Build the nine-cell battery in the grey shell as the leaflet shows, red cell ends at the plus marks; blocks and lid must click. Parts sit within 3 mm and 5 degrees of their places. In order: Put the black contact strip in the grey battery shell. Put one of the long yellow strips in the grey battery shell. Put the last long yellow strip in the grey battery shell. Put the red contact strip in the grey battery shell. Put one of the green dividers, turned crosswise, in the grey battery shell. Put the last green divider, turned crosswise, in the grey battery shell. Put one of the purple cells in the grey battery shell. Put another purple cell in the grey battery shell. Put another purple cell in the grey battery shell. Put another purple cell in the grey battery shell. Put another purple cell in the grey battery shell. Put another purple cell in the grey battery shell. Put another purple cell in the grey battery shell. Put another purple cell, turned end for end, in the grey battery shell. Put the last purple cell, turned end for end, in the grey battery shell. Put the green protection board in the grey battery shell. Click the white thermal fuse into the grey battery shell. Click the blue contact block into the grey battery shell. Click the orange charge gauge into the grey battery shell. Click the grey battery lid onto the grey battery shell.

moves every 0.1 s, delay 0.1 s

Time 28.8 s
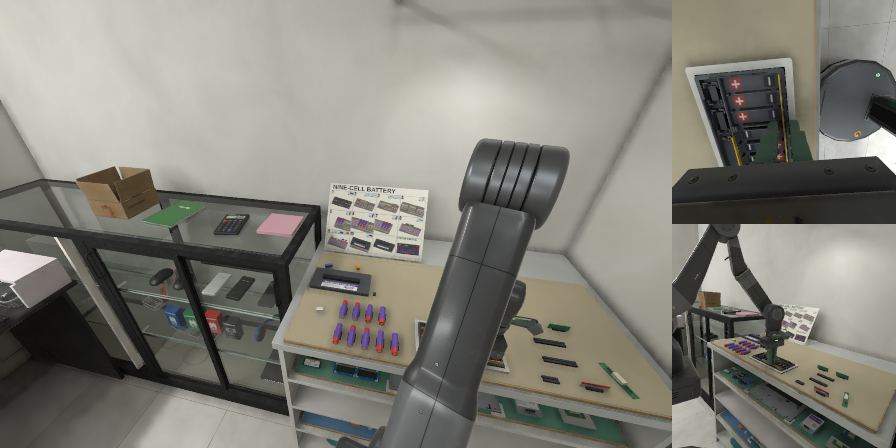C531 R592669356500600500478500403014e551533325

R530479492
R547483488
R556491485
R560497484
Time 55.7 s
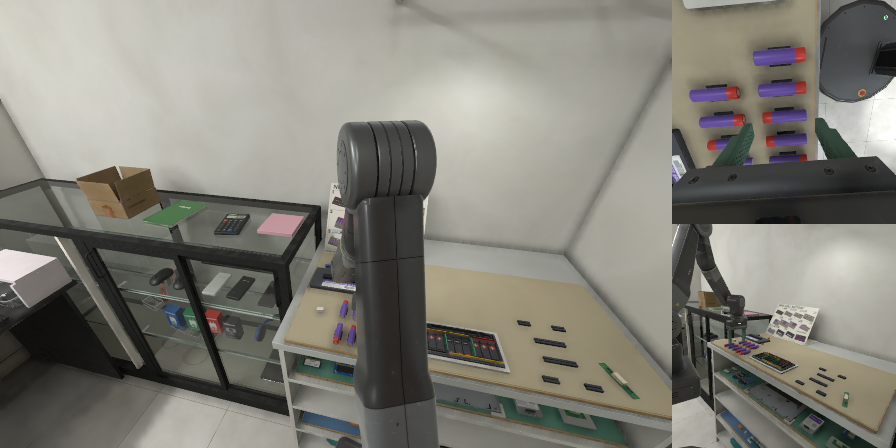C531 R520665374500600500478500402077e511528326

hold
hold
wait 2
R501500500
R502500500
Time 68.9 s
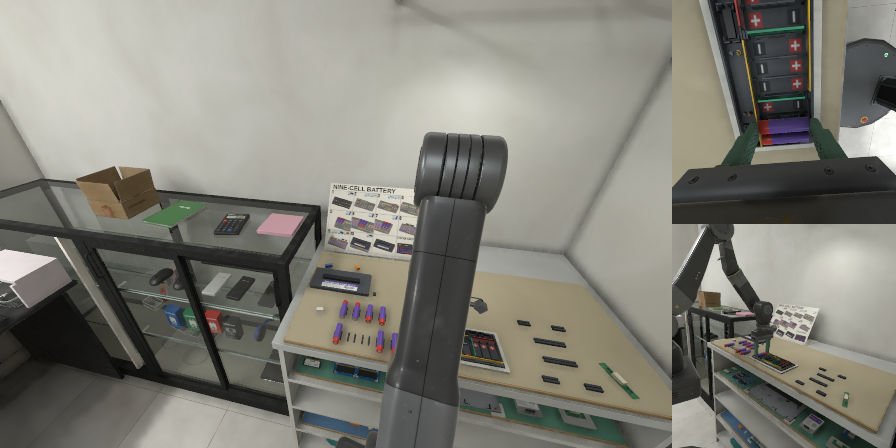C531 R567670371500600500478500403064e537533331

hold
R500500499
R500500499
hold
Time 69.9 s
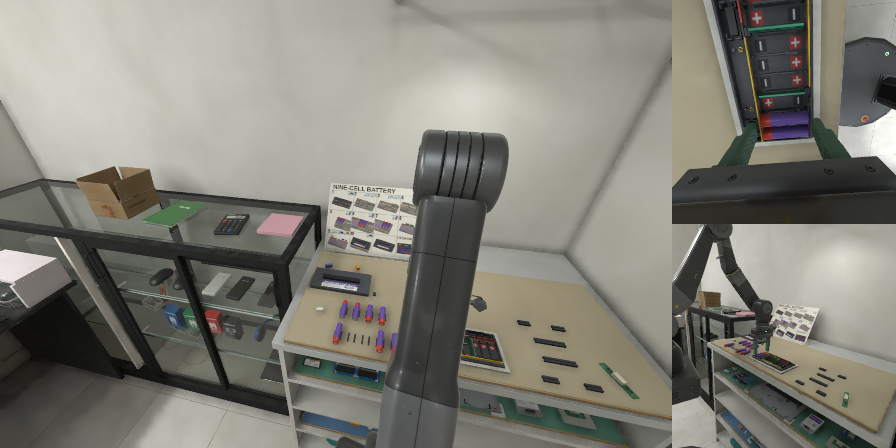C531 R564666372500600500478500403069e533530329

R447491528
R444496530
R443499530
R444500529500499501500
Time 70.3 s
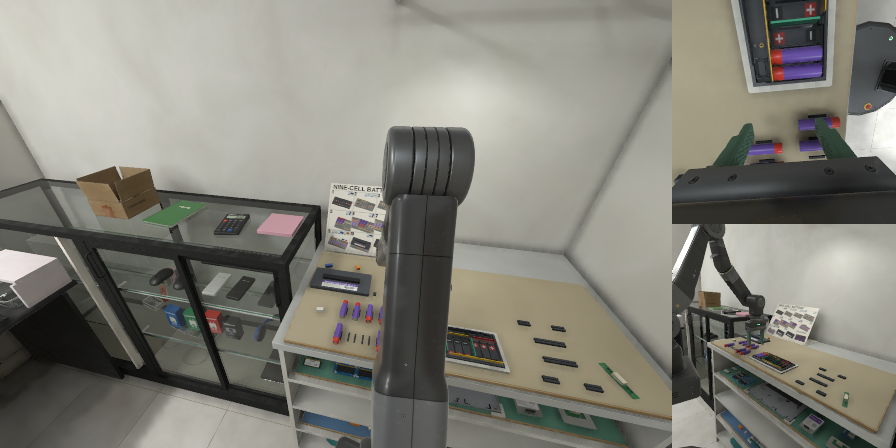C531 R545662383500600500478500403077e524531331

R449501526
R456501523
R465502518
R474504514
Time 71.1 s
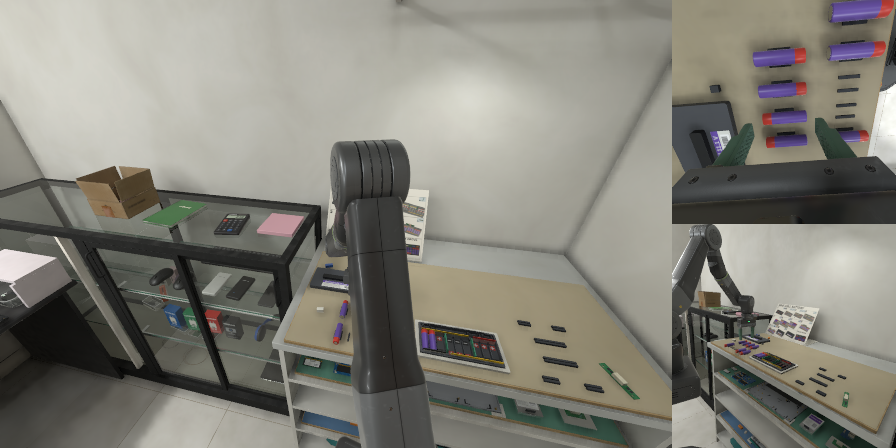C531 R515665400500600500478500402077e509537339

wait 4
R501499498
hold
hold
hold
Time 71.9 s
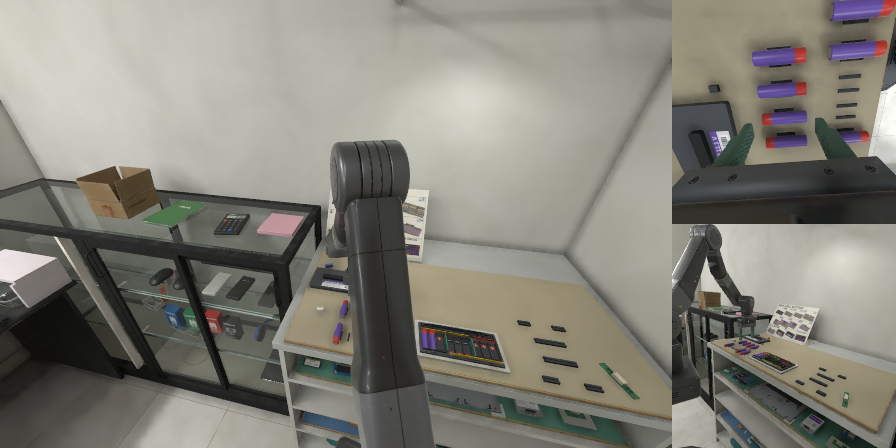C531 R515666399499600500479500402077e509537339

R500504499
R500509498500501500500
R500512498
R500511498
R500508499
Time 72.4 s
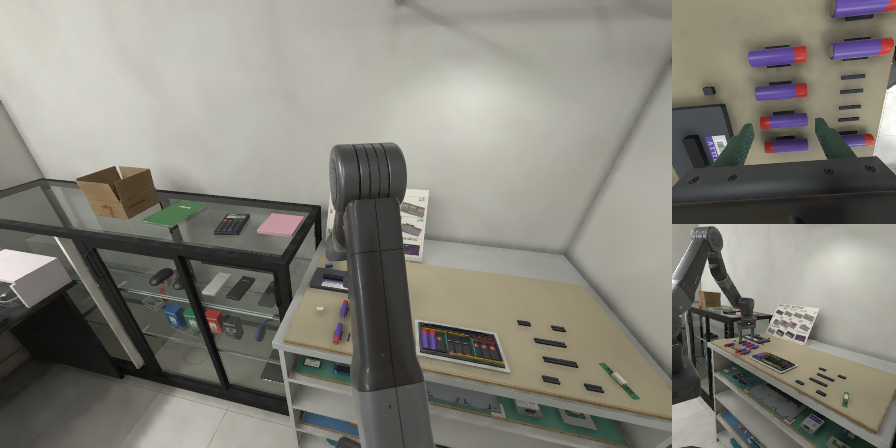C531 R515670399500600500478500403077e508539342

R501505499
hold
hold
R500499499500500500476
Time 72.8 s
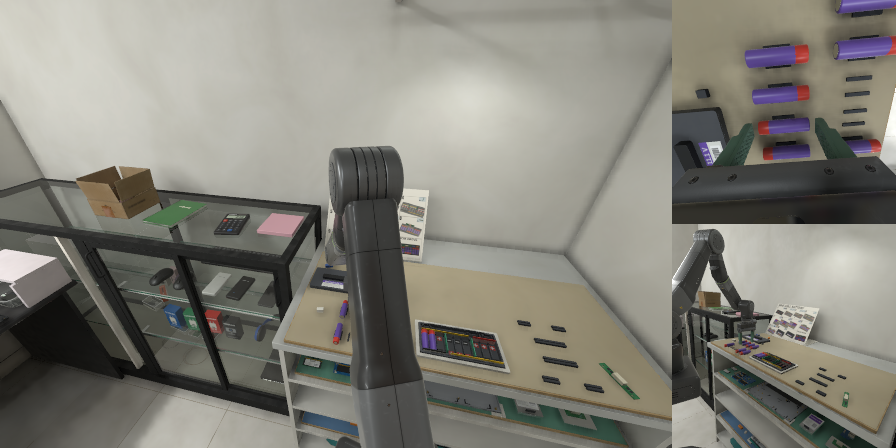C531 R515672399500600500478500403077e508540343

hold
hold
hold
hold
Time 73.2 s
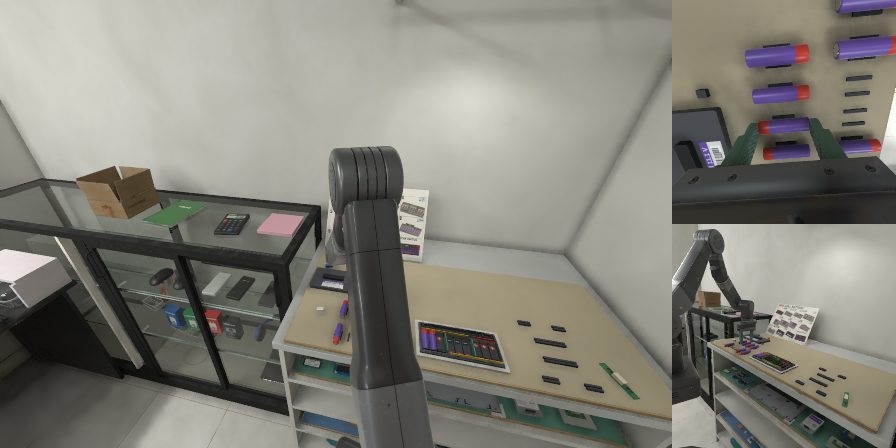C531 R515672399500600500478499403064e508540343

hold
R501491498
R504482497
R518476490
R533474483
R546481476
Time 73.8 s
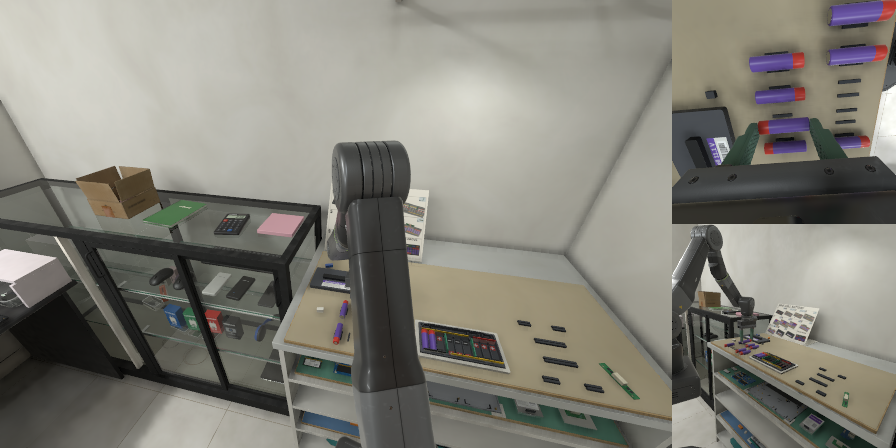C531 R518666398500600500478500402064e511536338

R553492472
R556498471500500499500
R557499471
R556499471
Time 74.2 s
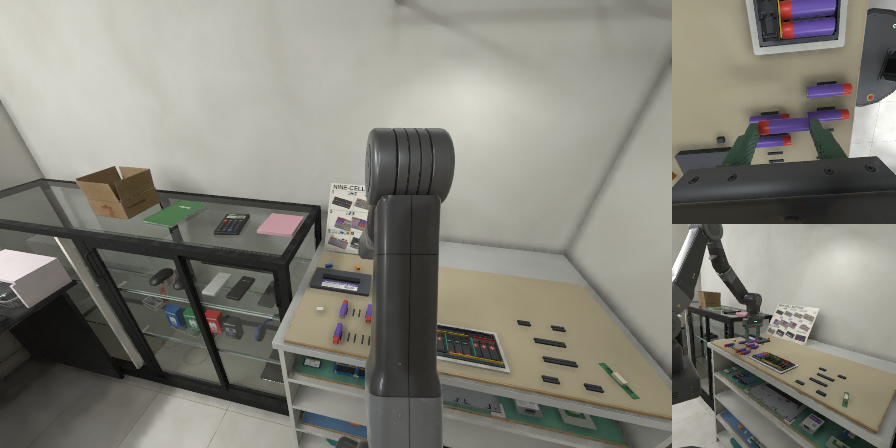C531 R543661385499600500478500403064e524530329

R553500472
R547501475
R541502479
R532505483
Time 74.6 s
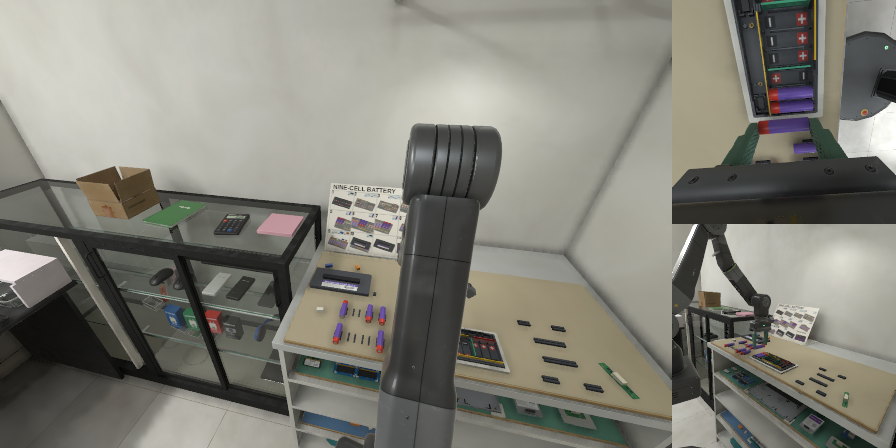C531 R564661374499600500478500403064e534529326

R523508487
R512509493
R503508498
hold
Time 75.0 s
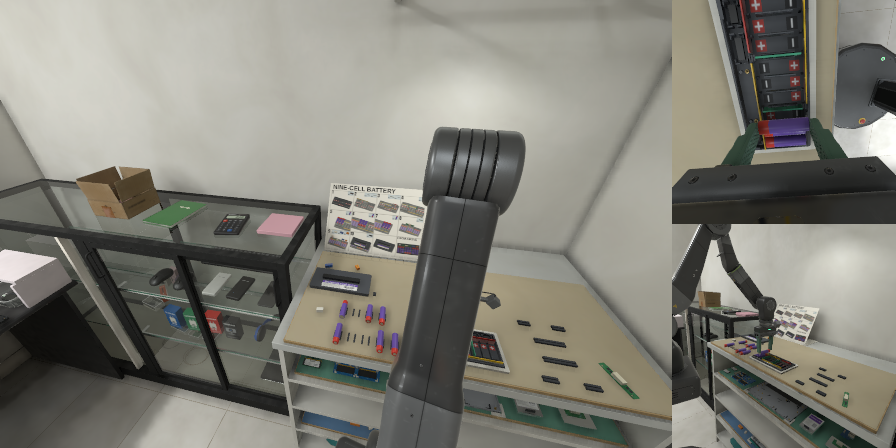C531 R573665369500600500478500403064e539531328

R499501499
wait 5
R499499500
hold
hold
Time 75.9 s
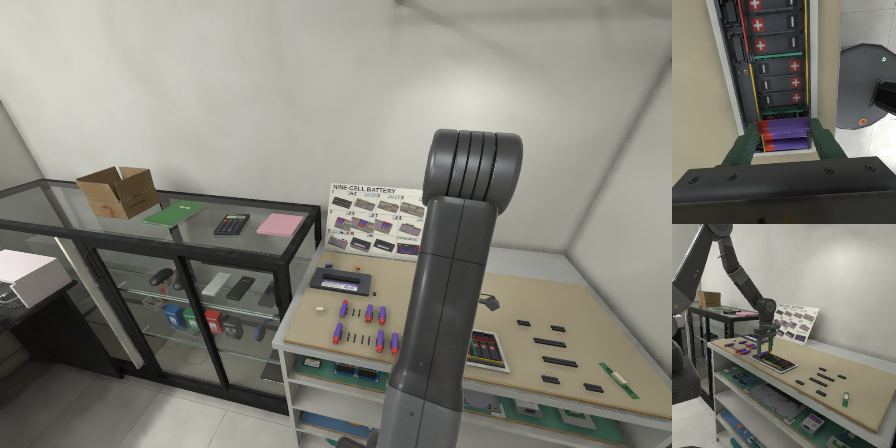C531 R573665370500600500478500403064e539531328

hold
R500503499
R500507499
R500508499
R499507499
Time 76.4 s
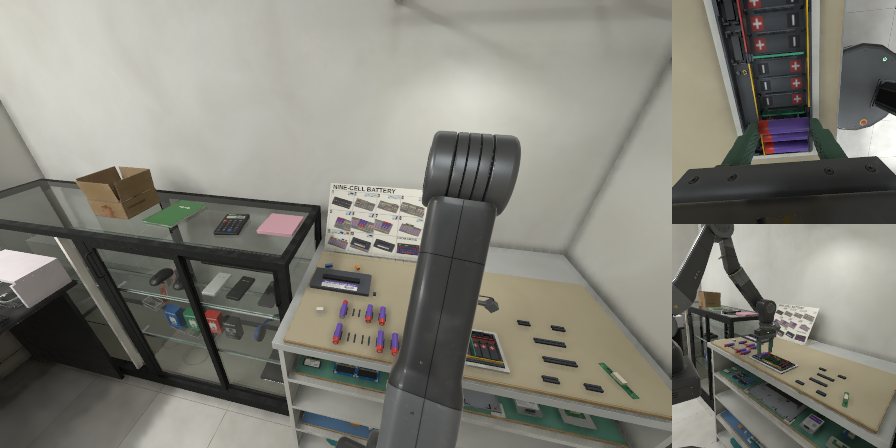C531 R573668370500600500478500403064e540532330

R499505499
R500504499500500500510
R500502499500500500505
hold
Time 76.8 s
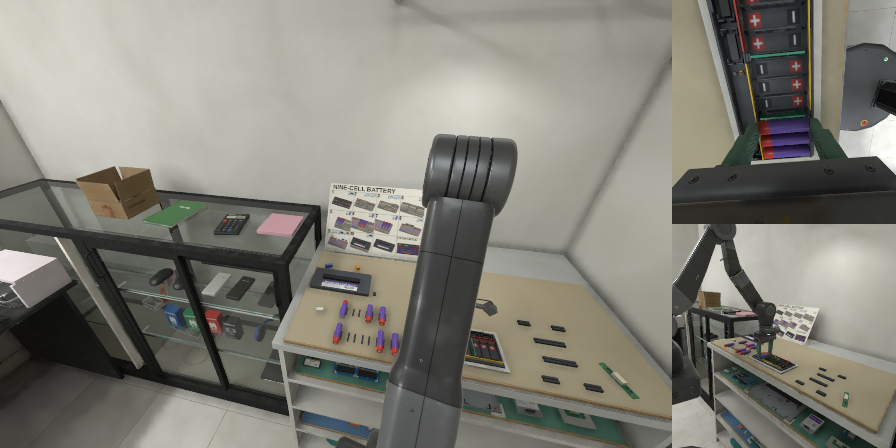C531 R573670370500600500478500403064e540533331

hold
hold
hold
hold
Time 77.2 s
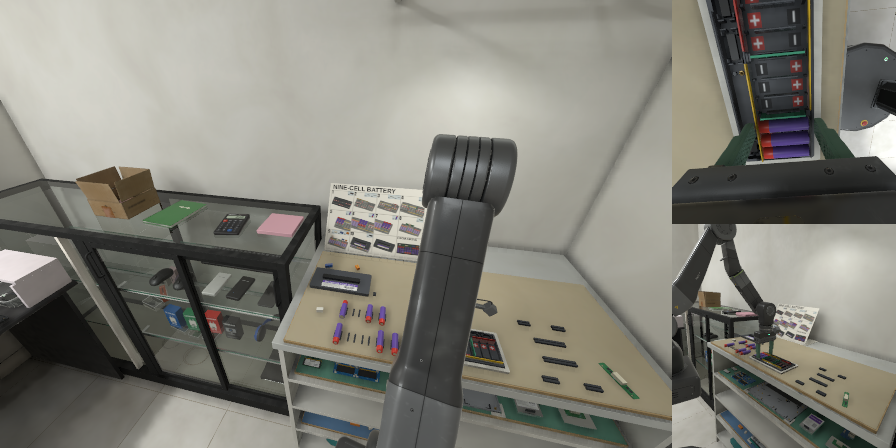C531 R573670370500600500478500403073e540533332

hold
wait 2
R496491499
R490483499500500500508
R471482499
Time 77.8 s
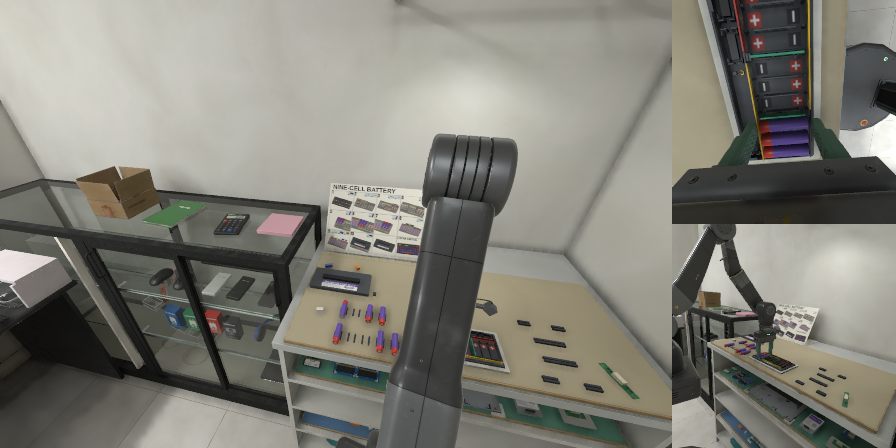C531 R571668369500600500478500403069e538531329

R453486499
R447492499500499500500
R450498499
R458502499
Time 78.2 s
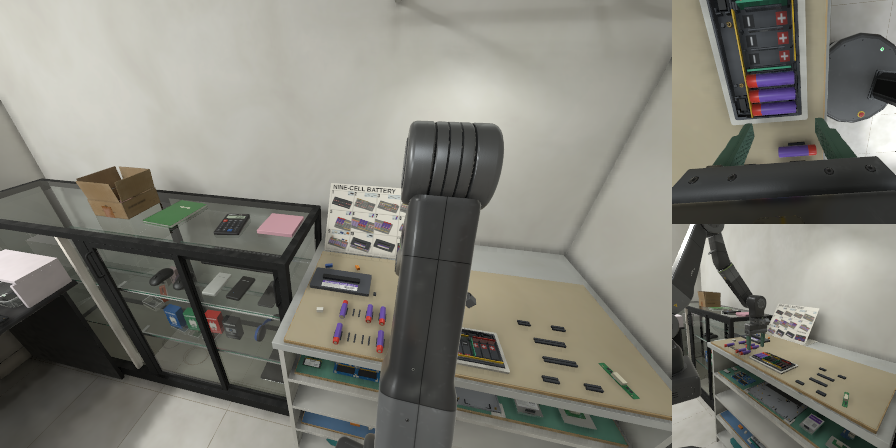C531 R553663370501600500478500402077e526527324

R468504499
R481505499
R491506499
R497504500
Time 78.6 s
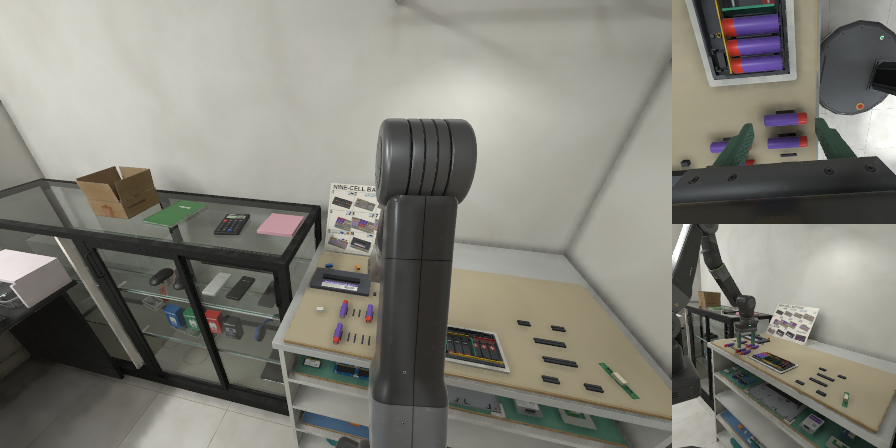C531 R541665370500600500478500402077e522527325

hold
R500500499
hold
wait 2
R499505499
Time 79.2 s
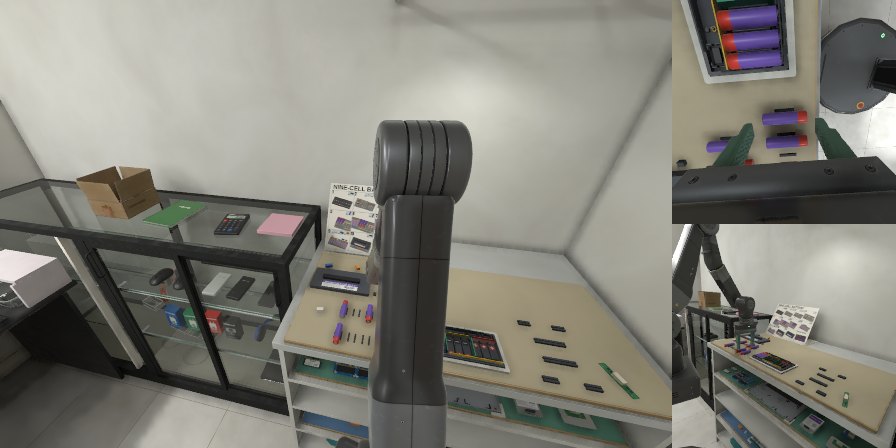C531 R540666370500600500478500402077e522528325

R499510498500501500500
R499512498
R500511499
R500508499
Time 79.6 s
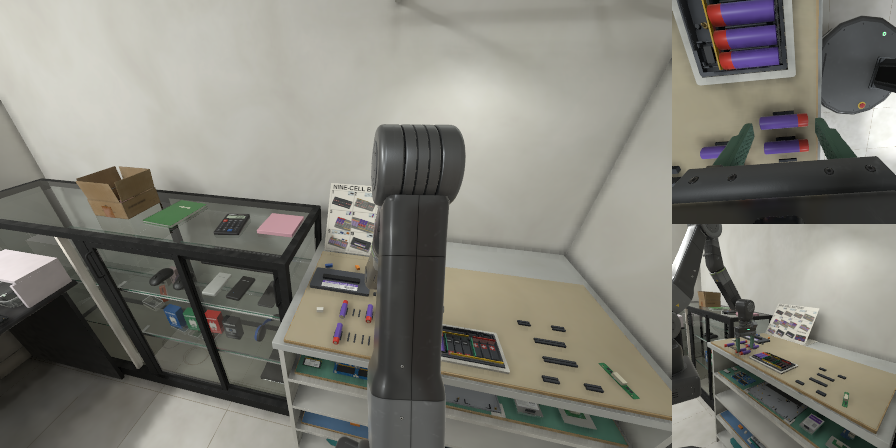C531 R540670369500600500478500403077e522530330

R500505499
hold
hold
R500499499501500500476
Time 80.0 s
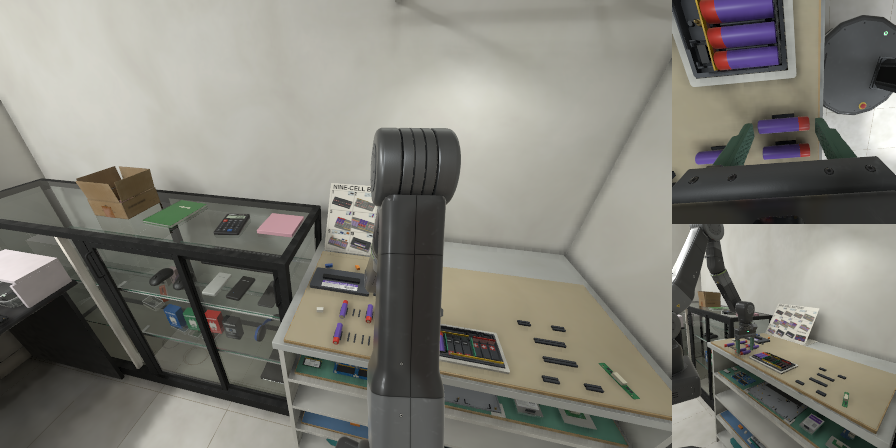C531 R540672369500600500478500403077e522531331

hold
hold
R500500500
hold
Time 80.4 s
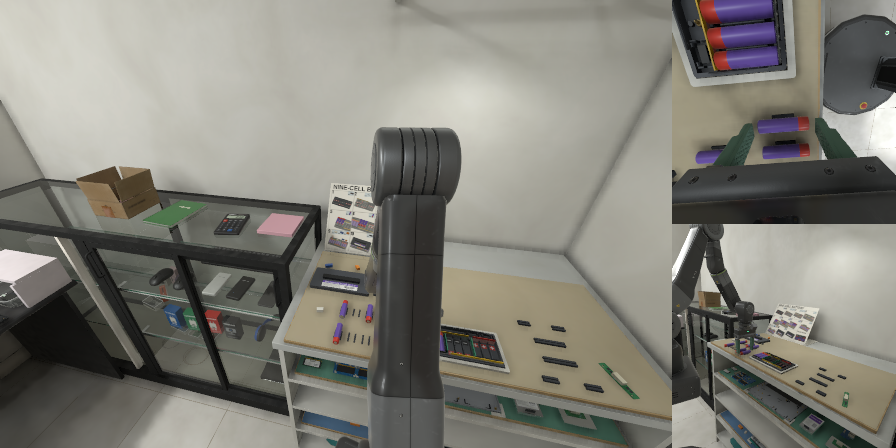C531 R540672369500600500478500403064e522531331

hold
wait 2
R501492499
R505483499
R521475498
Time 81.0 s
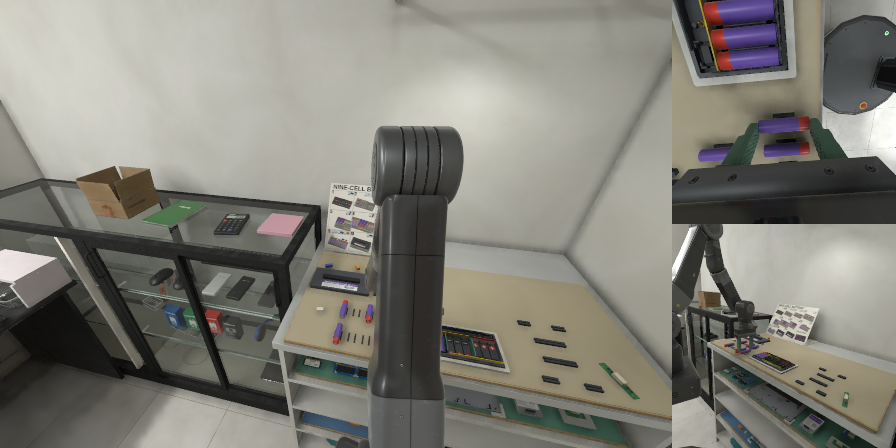C531 R540670369500600501478501403064e522530330

R538474498
R552482498
R558492498499500500500
R555499498
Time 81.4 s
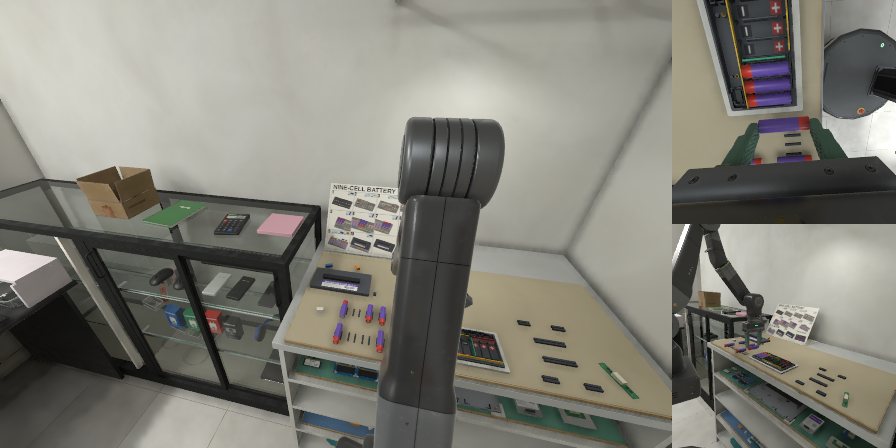C531 R561661369499600500478500403064e532527323

R547502498
R537506498
R527508499
R515509499
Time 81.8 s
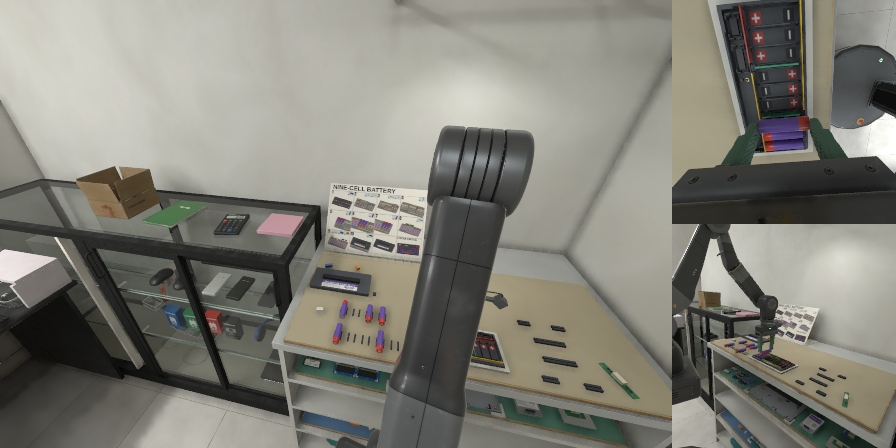C531 R578663368499600500478500403064e541531326

R505507499
R500504499
hold
hold
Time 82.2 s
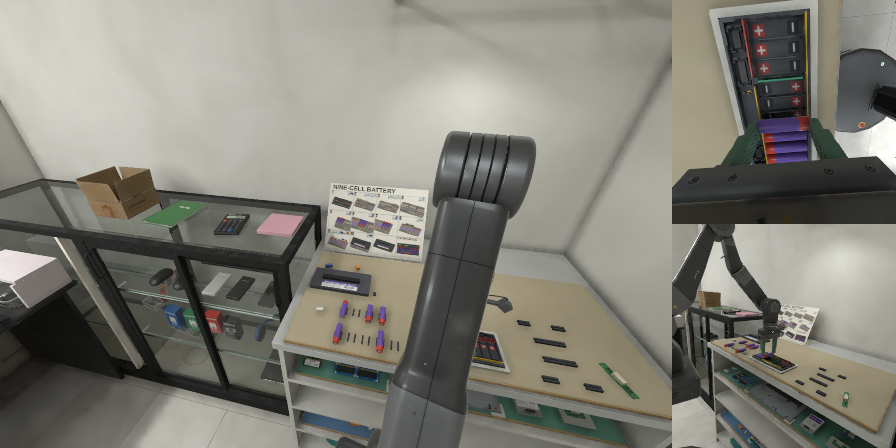C531 R579665368500600500478500403064e543532328

R499503500
R498507500
R499508499
R499508499
R499506499
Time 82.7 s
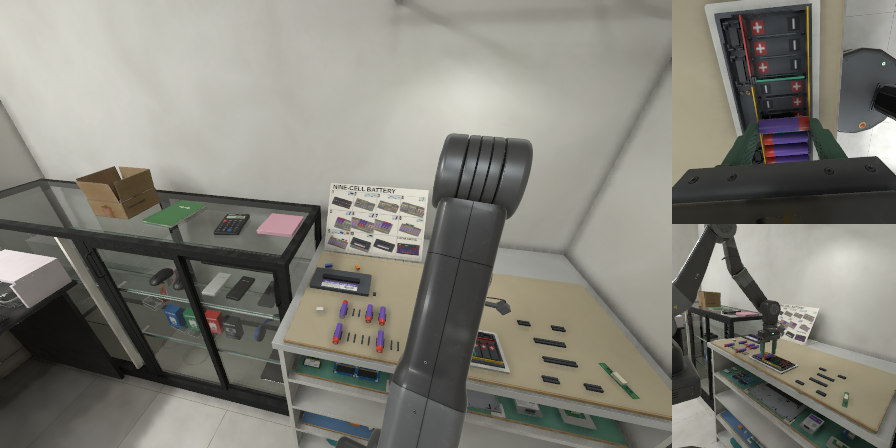C531 R579668368500600500478500403064e544534330

R499503499500500500510
R500501499500500500505
hold
hold
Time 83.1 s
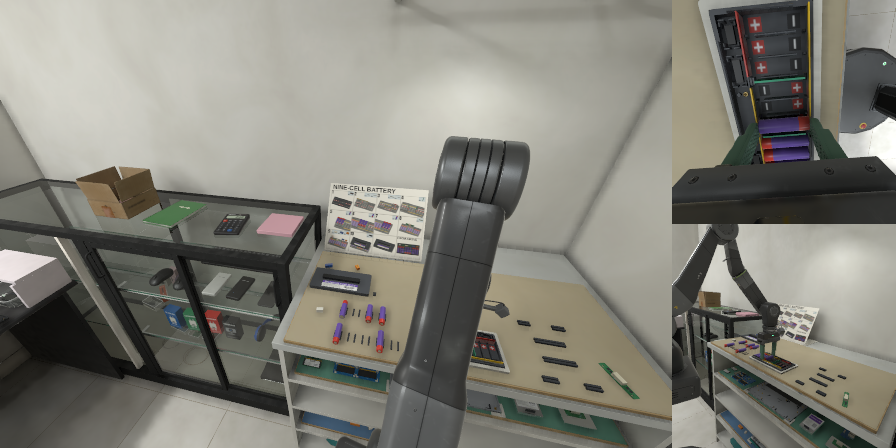C531 R579670368500600500478500403074e544534331

hold
hold
hold
hold
R498493499
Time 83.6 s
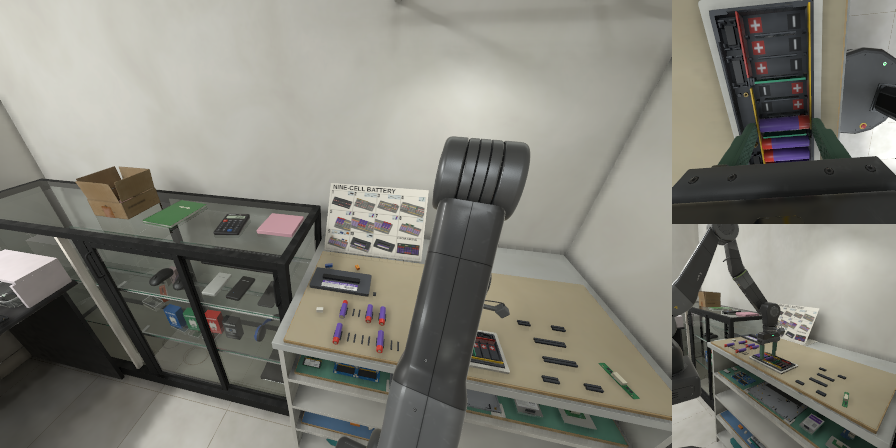C531 R579670368500600500478500403069e544534331

R493486500501500500508
R478483501
R462484502
R449489503
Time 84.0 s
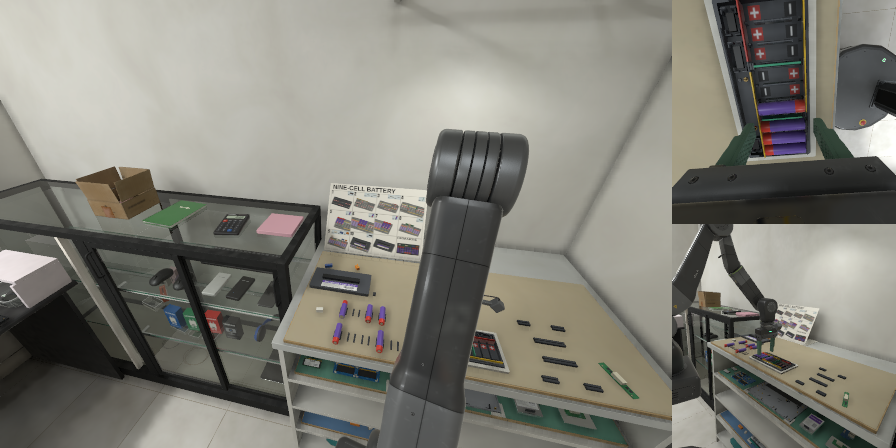C531 R570664369500600500478500403077e537530326

R443495503
R443499503
R447500502
R453501502
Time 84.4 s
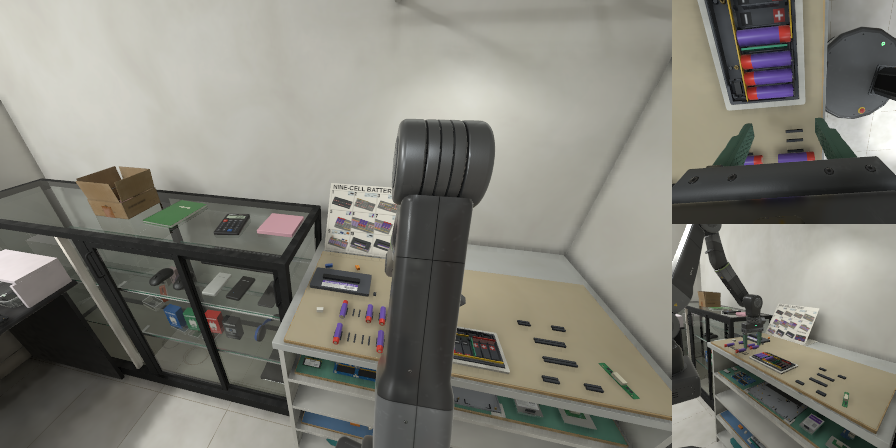C531 R549663371500600500478500403077e527527324

R460502502500499500500
R468503502
R476504501500500501500
R486505500
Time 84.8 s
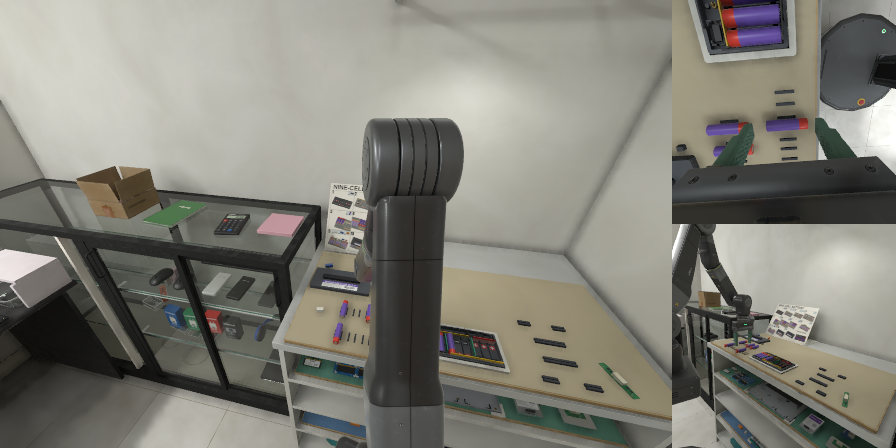C531 R532664372500600500478500402077e517527324

R494505500
R498503500
hold
hold
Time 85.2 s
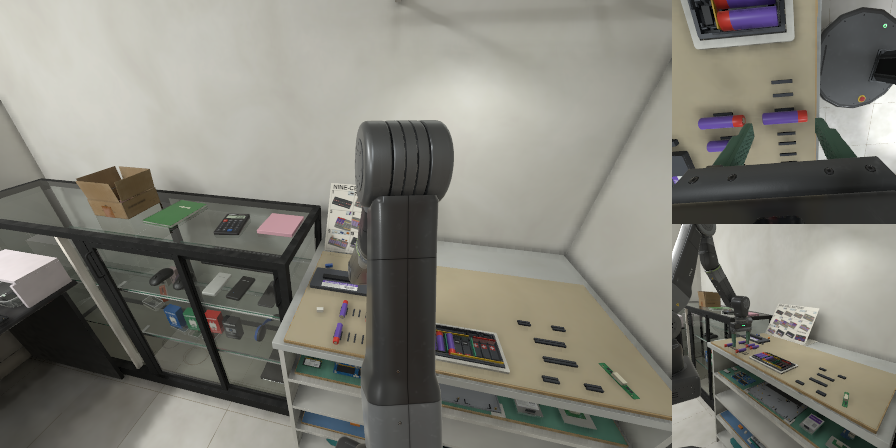C531 R530665372500600500478500402077e516528326

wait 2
R500505498
R500510498500501500500
R500512499
R500511499
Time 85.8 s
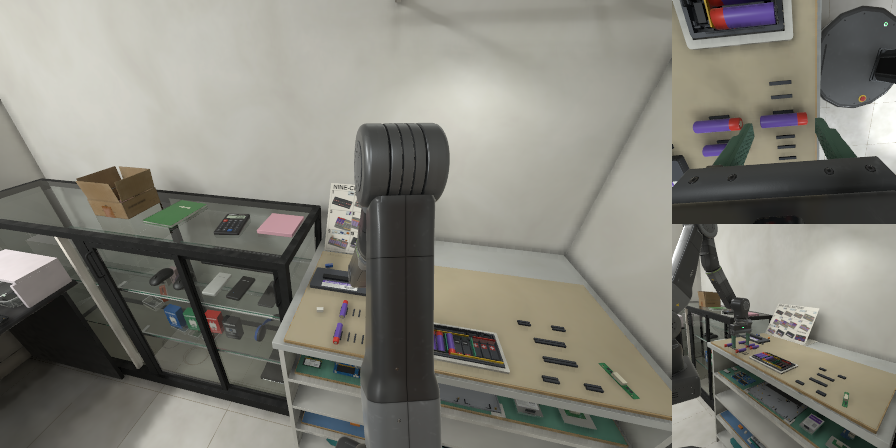C531 R530669372500600500477500403077e516529329

R500508499
R500505499
hold
hold
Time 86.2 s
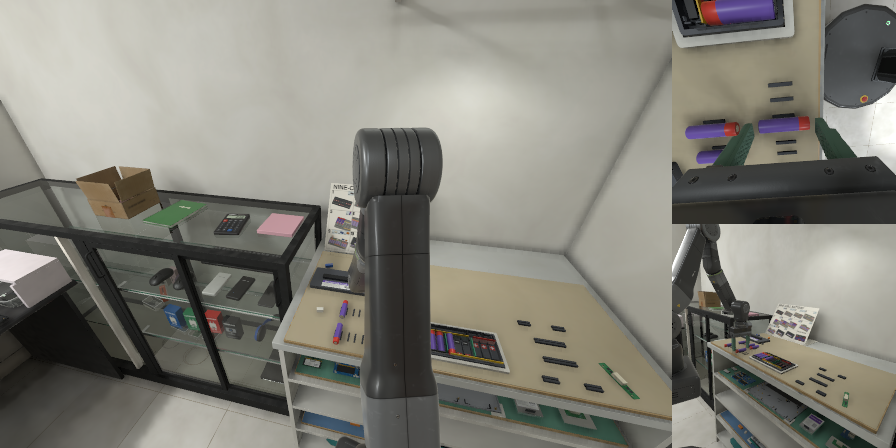C531 R530672372500600500477500403077e516531331

R501500499500500500476
hold
hold
hold
hold
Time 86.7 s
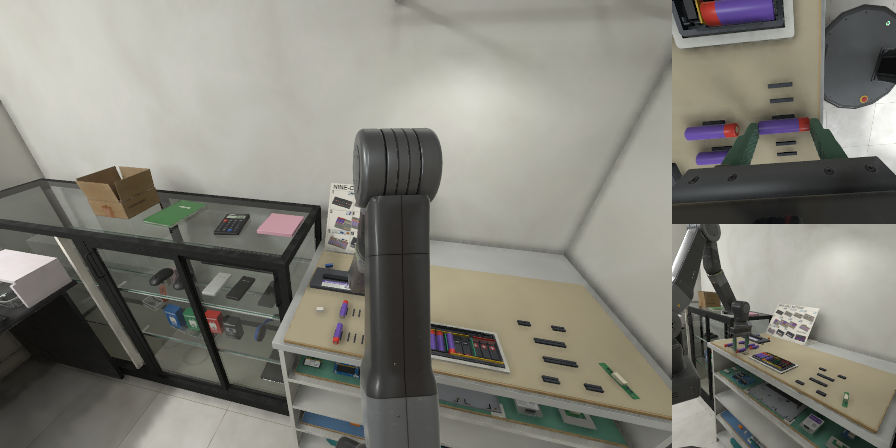C531 R530672372500600500477500403064e516531332

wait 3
R501491499
R505482499
R521475497
R540475496
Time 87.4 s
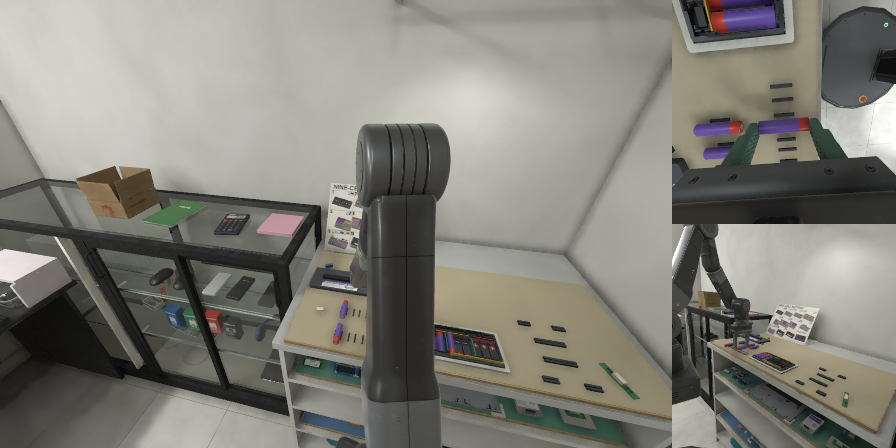C531 R534665371500600500477500403064e519528326

R555483495
R562493494
R564498494
R563500494
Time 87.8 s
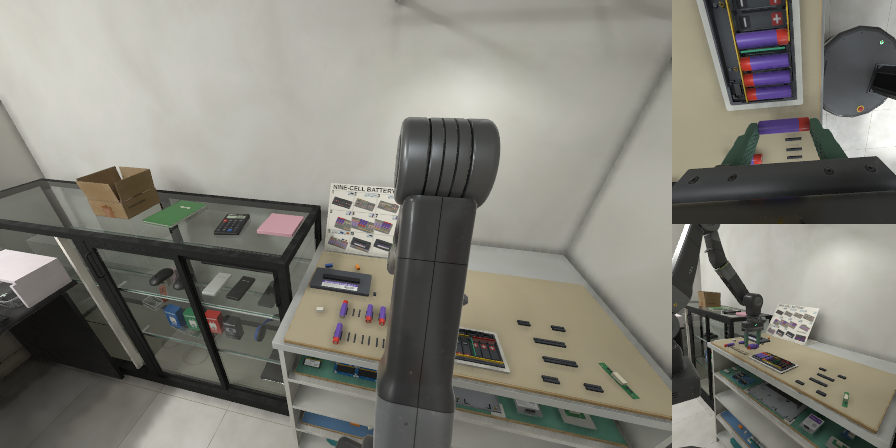C531 R559661369499600500477500403064e531527323

R557501495
R549502496
R538505496500499499500
R528508497
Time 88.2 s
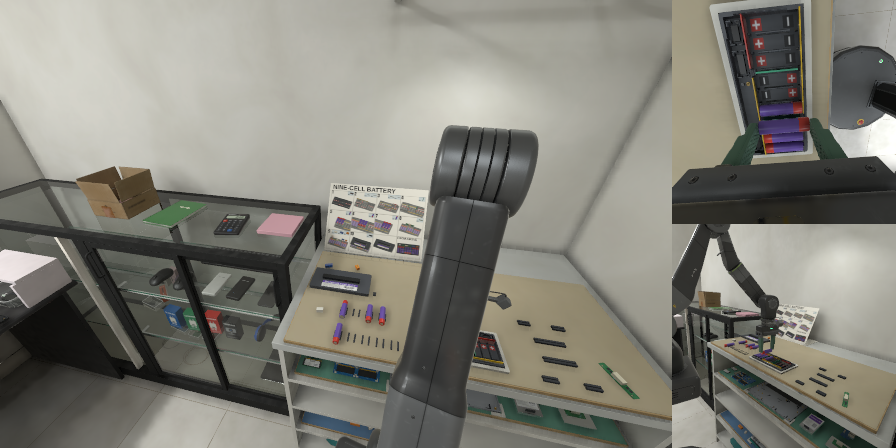C531 R581662367499600500478500403064e542530325

R515509498
R505508499
R500504499
hold
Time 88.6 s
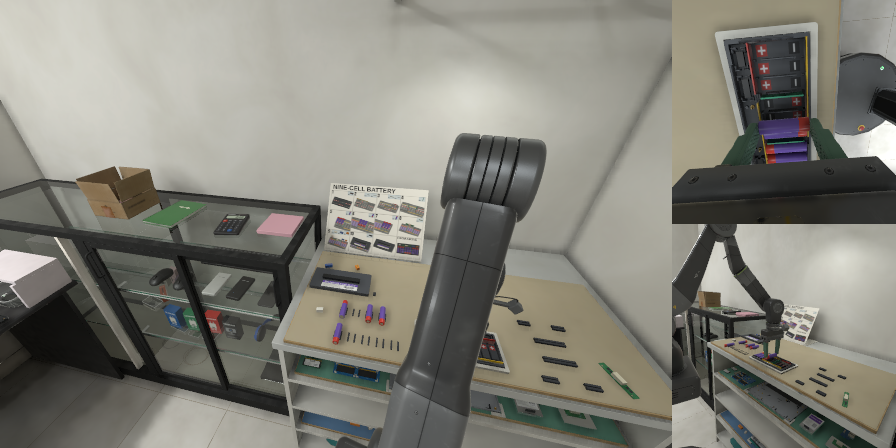C531 R585665367500600500478500402064e546533327

hold
R499503500
R499506500
R500508499
R500507499
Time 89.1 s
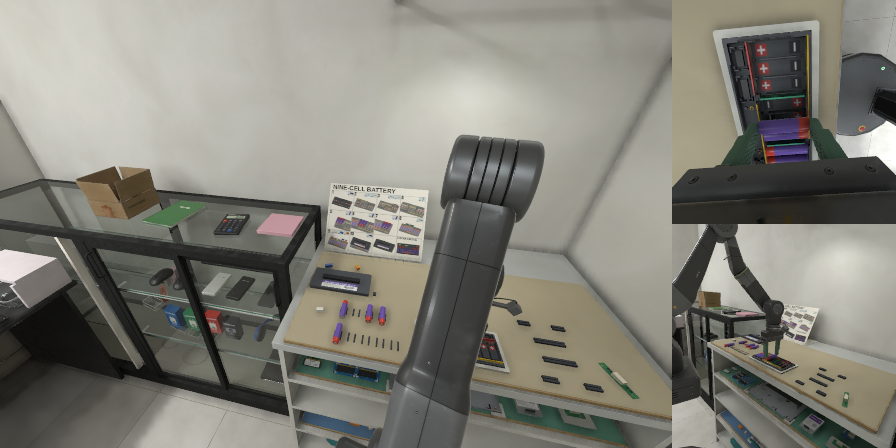C531 R585667367500600500478500402064e546534329

R499505499
R499503499500500500510
R499502499500500500505
hold
